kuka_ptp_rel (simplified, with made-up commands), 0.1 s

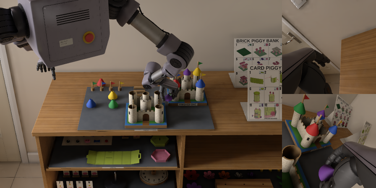R joints -50 36 101 -12 -64 123, 108 -553 144, 0 0 -100, -1 -100 0, 37, tips 15 21 124, 23 73 125, 5 72 125, -12 43 56, -28 40 50. L joints 53 -23 8 136 33 -135, 615 -95 184, 0 0 -100, -100 0 0, 96, tips 15 12 123, 26 -105 124, 5 -106 125, -16 -106 122, -40 -102 103. Torso joints 709. Base. Camera -1359 478 1251, 74 -43 -52, -51 -86 -1

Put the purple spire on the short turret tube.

R: PTP_REL {A1 -1.17, A2 1.33, A3 2.77, A4 0.85, A5 -2.00, A6 0.65}
R: GRIP(21.8)
L: PTP_REL {A1 -0.22, A2 -0.03, A3 0.39, A4 0.11, A5 0.13, A6 -0.21}
